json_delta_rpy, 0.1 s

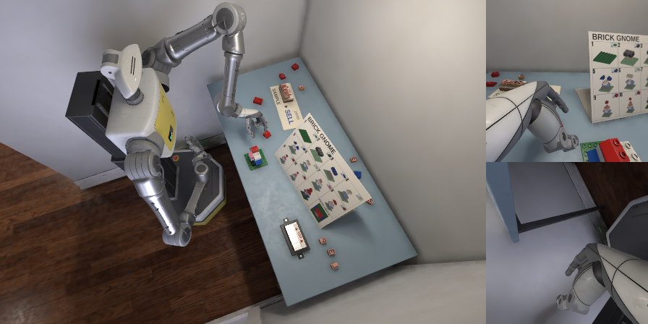R 141 90 719, -55 76 34, 21 52 -83, 26, tips 14 21 134, 16 81 135, 7 47 80, -11 44 71. L 525 9 875, 27 -54 -80, -88 -47 1, 31, tips 13 -18 134, 16 -84 136, 7 -47 79, -11 -43 71. Base. Camera 472 -629 1959, -3 41 -91, 100 -4 -5

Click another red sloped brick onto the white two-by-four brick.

{"left": {"position": {"x": 5.1, "y": 19.8, "z": -6.5}, "rotation": {"roll": 2.0, "pitch": 0.9, "yaw": 2.5}, "grip": 0.31}}
